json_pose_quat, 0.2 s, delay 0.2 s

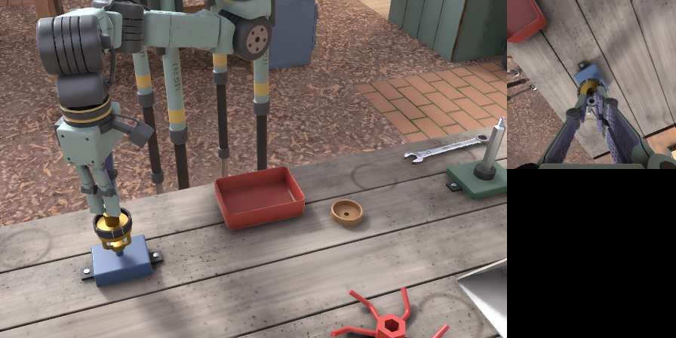R 624 -485 148, 0 0 -100, 71 -70 0, 14. Camera 1230 -616 648, -67 43 -61, 54 84 0
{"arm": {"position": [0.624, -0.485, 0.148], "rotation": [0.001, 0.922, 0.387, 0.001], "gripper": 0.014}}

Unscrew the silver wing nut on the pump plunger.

{"arm": {"position": [0.623, -0.487, 0.149], "rotation": [-0.001, 0.668, 0.744, -0.001], "gripper": 0.000}}
